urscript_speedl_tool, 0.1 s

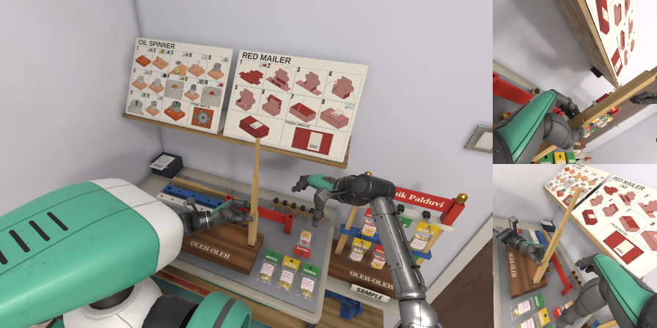R 177 500 501, -21 97 13, -32 -19 93, 96, tips 15 -12 123, 21 106 124, 4 106 125, -13 107 122, -28 104 102. L 33 641 592, 93 -2 -35, -35 2 -93, 18, tips 16 -29 124, 23 -62 125, 5 -62 125, -10 -43 56, -22 -42 50. Base. Camera 841, 2 59 81, 100 -3 0

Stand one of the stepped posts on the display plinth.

speedl(in_tool([0.000, 0.000, 0.000, 0.00, 0.00, 0.00]), a=5) # right
rq_move(0) # right
set_thumb([0.000, 0.000, 0.000]) # right
set_index([0.000, 0.000, 0.000]) # right
set_middle([0.000, 0.000, 0.000]) # right
set_ring([0.000, 0.000, 0.000]) # right
set_little([0.000, 0.000, 0.000]) # right
speedl(in_tool([-0.022, -0.003, 0.001, 0.00, 0.00, 0.00]), a=5) # left
rq_move(246) # left
set_thumb([0.000, 0.000, 0.000]) # left
set_index([0.000, 0.000, 0.000]) # left
set_middle([0.000, 0.000, 0.000]) # left
set_ring([0.000, 0.000, 0.000]) # left
set_little([0.000, 0.000, 0.000]) # left
set_base([0.000, 0.000, 0.00])
